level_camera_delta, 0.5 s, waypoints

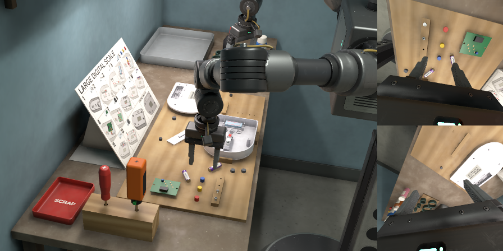R 232 737 1702, -9 99 11, -79 0 -61, 110. L 85 838 1132, 0 100 0, -97 0 23, 60. Base. Camera 936, 3 53 85, 100 -5 0

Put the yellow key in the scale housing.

R500500500 L496548480500500500462 B500500500
